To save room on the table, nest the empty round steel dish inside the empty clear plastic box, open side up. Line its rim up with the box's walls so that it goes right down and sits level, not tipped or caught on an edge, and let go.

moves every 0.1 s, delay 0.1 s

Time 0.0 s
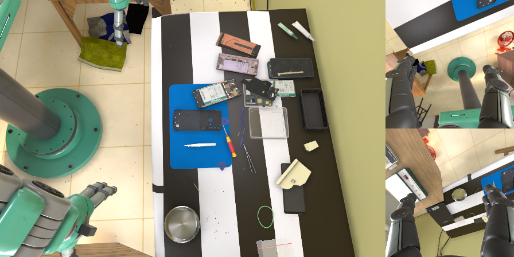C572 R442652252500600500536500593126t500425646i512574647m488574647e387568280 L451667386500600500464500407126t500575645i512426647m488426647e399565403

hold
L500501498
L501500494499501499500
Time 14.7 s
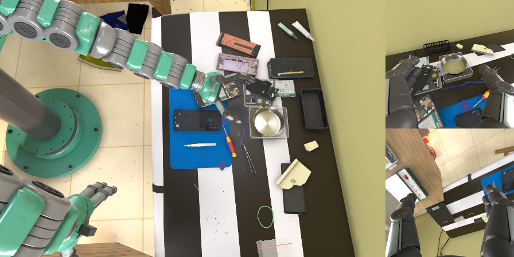C572 R442652252500600500536500593126t500425646i512574647m488574647e387568280 L533704341591536478472510404114t500566645i512435646m488435646e415649368

hold
hold
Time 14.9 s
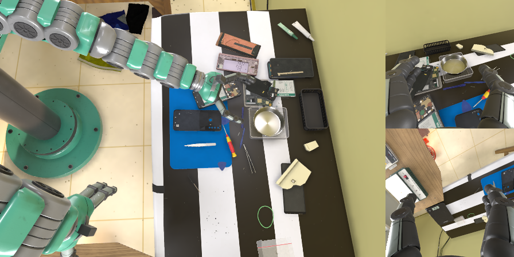C572 R442652252500600500536500593126t500425646i512574647m488574647e387568280 L533704341591536478472510404114t500566645i512435646m488435646e415649368

done
